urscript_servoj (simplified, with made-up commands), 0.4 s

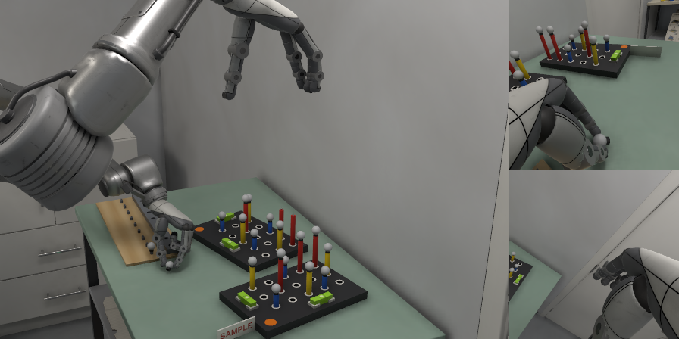R joints 65 91 -20 93 -91 96 -159, 538 -427 564, 0 0 -100, 100 0 0, 104, tips 9 -10 133, 25 112 135, 7 113 135, -11 113 131. L joints 44 54 -79 113 47 -28 50, 527 87 26, -26 -35 -90, -80 60 0, 5, tips 16 -34 134, 17 -63 136, 7 -47 73, -11 -43 65. Torso joints 831. Base. Camera 148 -1282 792, 37 86 -36, 92 -40 0
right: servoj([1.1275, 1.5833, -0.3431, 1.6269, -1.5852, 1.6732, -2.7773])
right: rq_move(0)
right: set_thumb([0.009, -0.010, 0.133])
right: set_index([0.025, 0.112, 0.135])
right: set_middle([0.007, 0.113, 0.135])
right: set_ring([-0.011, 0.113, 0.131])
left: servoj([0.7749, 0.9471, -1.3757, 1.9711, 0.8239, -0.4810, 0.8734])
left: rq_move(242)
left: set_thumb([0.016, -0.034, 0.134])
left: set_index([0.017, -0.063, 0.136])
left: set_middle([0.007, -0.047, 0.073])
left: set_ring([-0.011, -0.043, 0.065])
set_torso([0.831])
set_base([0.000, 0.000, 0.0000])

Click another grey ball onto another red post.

right: servoj([1.1276, 1.5828, -0.3436, 1.6266, -1.5861, 1.6728, -2.7775])
left: servoj([0.7266, 0.8789, -1.3369, 2.0566, 0.4573, -0.8118, 0.9862])
left: rq_move(255)
left: set_thumb([0.017, -0.046, 0.131])
left: set_index([0.019, -0.052, 0.131])
left: set_middle([0.007, -0.048, 0.068])
left: set_ring([-0.011, -0.045, 0.062])
set_base([0.000, 0.000, 0.0006])
